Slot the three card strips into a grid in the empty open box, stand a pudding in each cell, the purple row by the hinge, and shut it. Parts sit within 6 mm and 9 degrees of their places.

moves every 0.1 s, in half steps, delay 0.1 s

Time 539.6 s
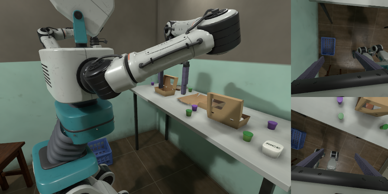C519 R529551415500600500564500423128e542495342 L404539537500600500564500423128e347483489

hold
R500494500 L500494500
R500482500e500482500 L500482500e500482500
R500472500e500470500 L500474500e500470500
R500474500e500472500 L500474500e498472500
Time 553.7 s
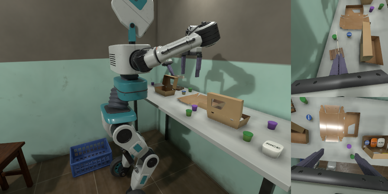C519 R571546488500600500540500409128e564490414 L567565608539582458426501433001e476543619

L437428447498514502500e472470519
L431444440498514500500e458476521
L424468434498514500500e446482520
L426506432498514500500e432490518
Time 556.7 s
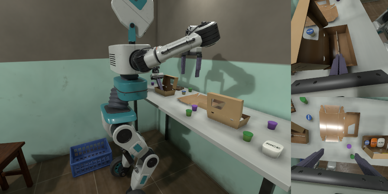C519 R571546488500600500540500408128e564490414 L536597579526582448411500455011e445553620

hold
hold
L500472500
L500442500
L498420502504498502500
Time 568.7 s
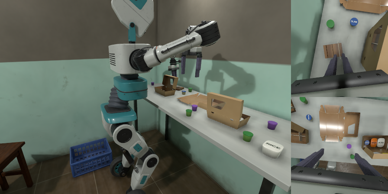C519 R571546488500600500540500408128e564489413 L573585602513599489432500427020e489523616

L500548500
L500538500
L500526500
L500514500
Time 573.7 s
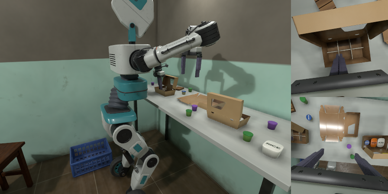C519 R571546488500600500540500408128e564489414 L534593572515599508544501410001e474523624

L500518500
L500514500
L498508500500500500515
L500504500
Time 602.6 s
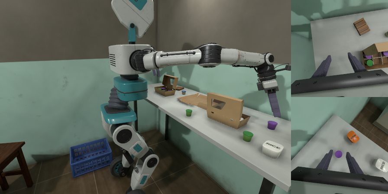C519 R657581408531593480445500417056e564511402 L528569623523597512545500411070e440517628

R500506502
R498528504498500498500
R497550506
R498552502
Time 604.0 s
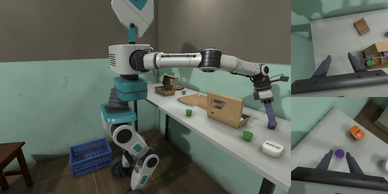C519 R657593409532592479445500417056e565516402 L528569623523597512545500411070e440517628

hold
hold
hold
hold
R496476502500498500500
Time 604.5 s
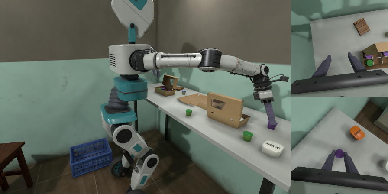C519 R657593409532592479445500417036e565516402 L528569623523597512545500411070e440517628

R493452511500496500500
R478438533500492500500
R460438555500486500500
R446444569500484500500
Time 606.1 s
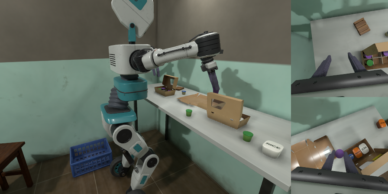C519 R606563467538592497491500400036e558501396 L528569623522597512545500411070e440517628

R423492583500478502500
R425496585500478502500e523472556
R427496585500478502500e522468564
R428496587500478502500
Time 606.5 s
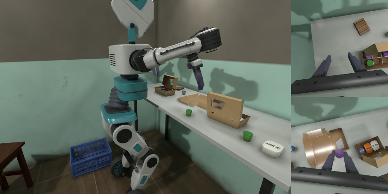C519 R589561485538592502508499400036e563496407 L528569623522597512545500411070e440517628

R428498589502478500500
R430502589502478500500
R432506590500478502500
R436508594500478502500e507484596
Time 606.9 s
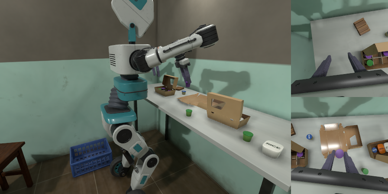C519 R573561505537592509524499403036e568491424 L528569623522597512545500411070e440517628

R439510596502478502500e501486597
R443512595502480500500
R445516597502480500500
R449520599500480500500
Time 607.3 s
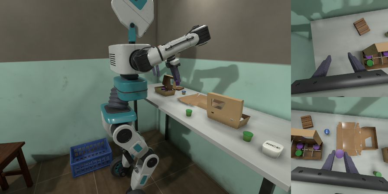C519 R559564526535593514539499408036e568488447 L528569623522597512545500411070e440517628

R453522600500480502500
R457526602502480502500
R461530601502482500500
R469532598502482500500
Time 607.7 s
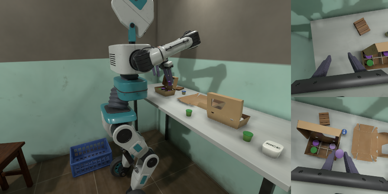C519 R549569548532593519552499415036e564492468 L528569623522597512545500411070e440517628

R475532594502484500500
R483530577502488500500
R489524558502490500500
R496512531
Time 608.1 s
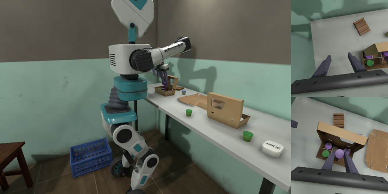C519 R543576567530593522561499421036e557498485 L528569623522597512545500411070e440517628

hold
R502500500
R502500500
R502502502
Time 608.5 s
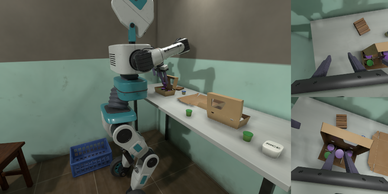C519 R543577569529593523562500422036e556500488 L528569623523597512545500411070e440517628

R508514503502500500500
R515526506
R517530508
R513532507
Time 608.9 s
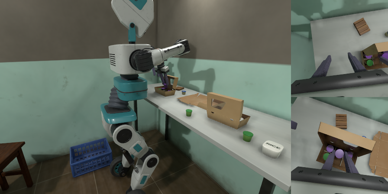C519 R545581570529593524562500422036e556502488 L528569623523597512545500411070e440517628

R508534503
R506536503
R504534502
R504530502
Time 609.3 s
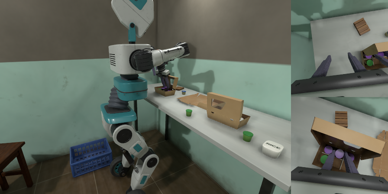C519 R547589571529593524562500422036e557506489 L528569623523597512545500411070e440517628

R502522502
R500514500500498500505
hold
R500502500500500500500
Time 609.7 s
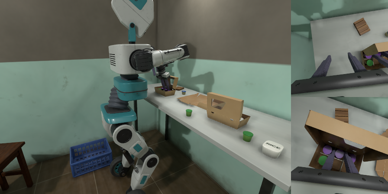C519 R547593571529593524563500422036e557509489 L528569623523597512545500411070e440517628

hold
hold
hold
R493474493
R488446483500502500500
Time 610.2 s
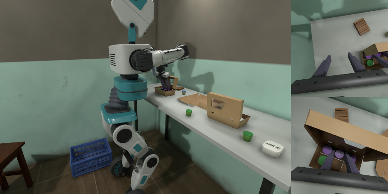C519 R547593571529593524563500422041e557509489 L528569623523597512545500411070e440517628

R492436467498506500500
R500440448498512502515
R516448426498516504500
R528456408496518504500
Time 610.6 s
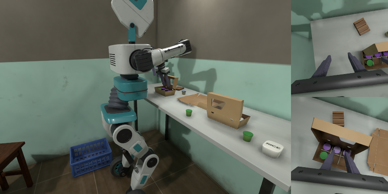C519 R546581564530593522559500419041e559501484 L528569623523597511545500411070e440517628

R535464399496520504500
R538470397496522504500e528470412
R540474397495522505500
R542474396495522507500
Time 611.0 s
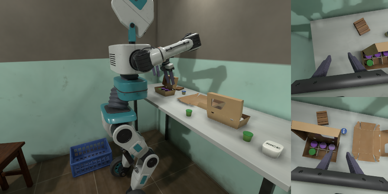C519 R553572543530594517546501411056e566494466 L528569623523597511545500411070e440517628

R545474398497524506500
R545476398497524506500
R545474398497524506500
R547474398497526506500e493492402
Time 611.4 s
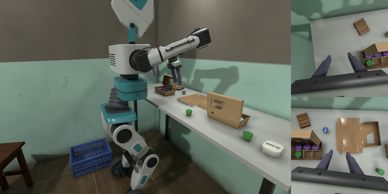C519 R562566521528595510531501405056e570492444 L528569623523597511545500411070e440517628

R547474400497526506500
R547474402497526506500
R547474402496524504500
R547476402496524504500
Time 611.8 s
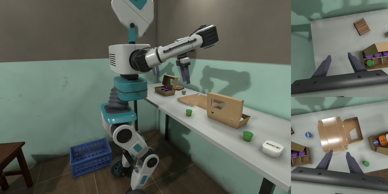C519 R573560499524597504512501401056e568492422 L528569623523597511545500411070e440517628

R547476402499526506500
R547478402499526506500e465512424
R547480400499526506500
R547480400499526506500
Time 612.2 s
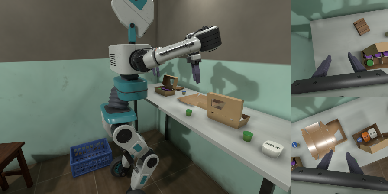C519 R583555477520598499492501400056e561495403 L528569623523597511545500411070e440517628

R547482400501526506500
R547482402500526504500
R547484402498526504500
R545486400498526504500
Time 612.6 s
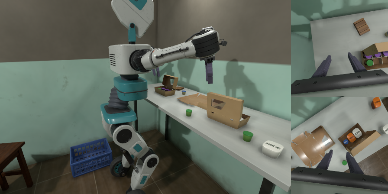C519 R594551455515599497473501404056e553501390 L528569623523597511545500411070e440517628

R545490400500526504500e474514471
R545492400502524504500e477508476
R543496398501524506500
R541502399500524504500
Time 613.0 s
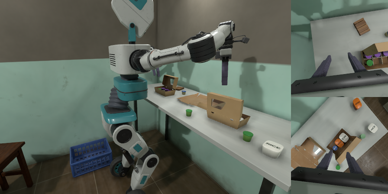C519 R604548433510599496455501411056e548504383 L528569623523597512545500411070e440517628

R539510399500524504500
R534518397502524504500
R529532400502522502500
R523546405500522502500
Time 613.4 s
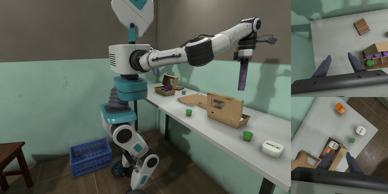C519 R612550410505600497439500421056e545507380 L528569623523597512545500411070e440517628

R512564416500520502500
R502578427502520502500
R490588445502520502500
R480590464502518502500
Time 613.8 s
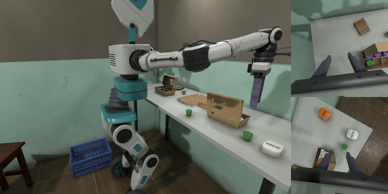C519 R615564391502600498427500431056e542512377 L528569623523597512545500411070e440517628

R478578480502514502500
R481558490502510502500
R488532497500506500500
hold
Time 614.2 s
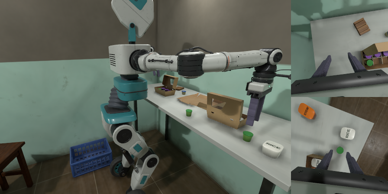C519 R611581385500600500420500440056e537517373 L528569623523597512545500411070e440517628

hold
hold
R498526502
R498552502
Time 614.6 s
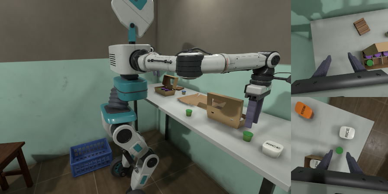C519 R610582385500600500419500441056e536517373 L528569623523597512545500411070e440517628

R498554502
R500540502
R500524500502498500500
R500514500
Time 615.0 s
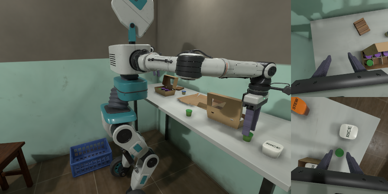C519 R610592386500600500419500441056e536518373 L528569623523597512545500411070e440517628

R500506500500500500500
hold
hold
R500500500500500500478
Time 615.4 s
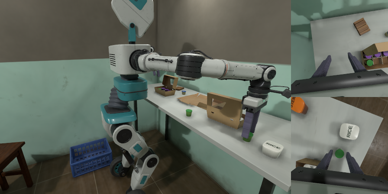C519 R610594386500600500420500440056e536518373 L528569623523597512545500411070e440517628

hold
hold
hold
hold
hold
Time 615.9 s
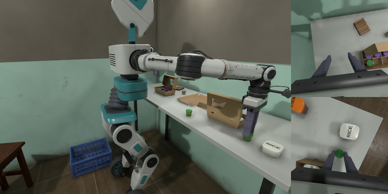C519 R610594386500600500420500440036e536518373 L528569623523597512545500411070e440517628

R504478500500498500497
R510454503500496500500
R535440510500492500500
R560434517500488500500e555468540
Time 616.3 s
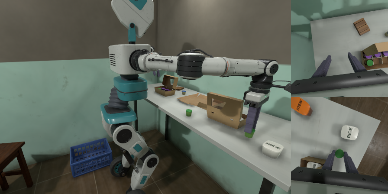C519 R611588386500600500421500439036e537517373 L528569623523597512545500411070e440517628

R572436532500484500500e571458554
R575438542500484500500
R565444557498484500500
R551450575498482500500
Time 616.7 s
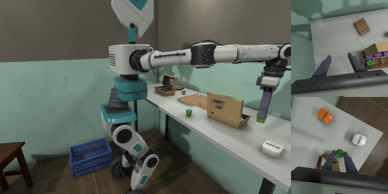C519 R627573394500600501429500430036e551510385 L528569623523597512545500411070e440517628

R528456587500480498500
R501464597500480498500
R479472597500482500500
R465480597500482500500
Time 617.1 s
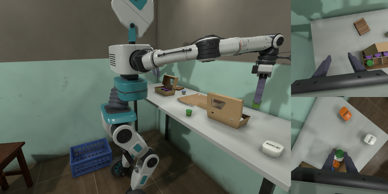C519 R631564414500600500440500420036e559505395 L528569623523597512545500411070e440517628

R455486596502480500500
R448488593502478500500e496488496
R444490591500478502500
R442492591500480502500
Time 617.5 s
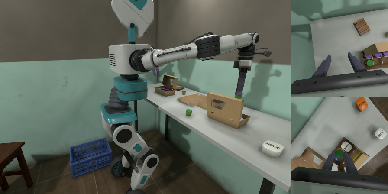C519 R621561435500600500454500411036e558503394 L528569623523597512545500411070e440517628

R440494590502480502500
R438494588502478502500
R438494588502478500500
R438496588502478500500e513482527
